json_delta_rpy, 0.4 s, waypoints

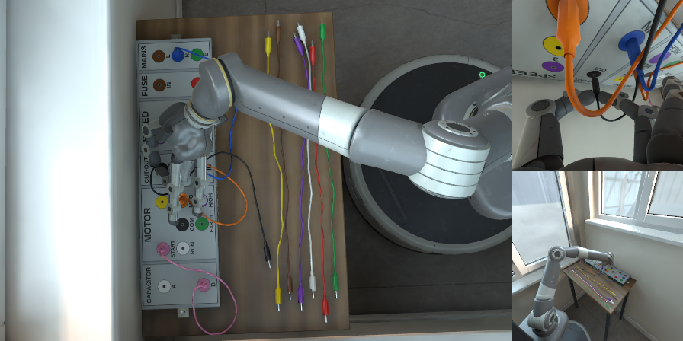R 742 -220 78, 68 19 -71, -12 98 15, 5, tips 0 -17 159, 30 113 166, 0 11 160, -30 112 167. Base. Camera 614 12 1373, -4 -11 -99, -90 43 -1

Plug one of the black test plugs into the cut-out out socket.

{"arm": {"position": {"x": 0.7, "y": 1.7, "z": -9.5}, "rotation": {"roll": 0.4, "pitch": 0.0, "yaw": 0.0}, "grip": 0.00, "thumb": {"thumb_x": 0.0, "thumb_y": 23.9, "thumb_z": -16.4}, "index": {"index_x": 0.0, "index_y": -12.7, "index_z": 8.2}, "middle": {"middle_x": 0.0, "middle_y": -32.5, "middle_z": -25.5}, "ring": {"ring_x": 0.0, "ring_y": -5.4, "ring_z": 3.5}}}
